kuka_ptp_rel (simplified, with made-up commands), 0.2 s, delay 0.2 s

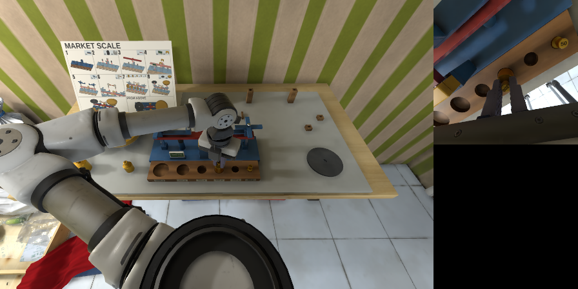R joints -67 99 91 137 84 83 -48, 568 -9 74, 0 0 -100, -37 -93 0, 14. Torso joints 651. Base. Head 0 52. Camera 245 0 585, 61 0 -79, 0 -100 0

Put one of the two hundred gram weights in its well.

PTP_REL {A1 0.11, A2 -0.22, A3 0.59, A4 -0.08, A5 0.56, A6 -0.23, A7 -0.02}
GRIP(0.3)
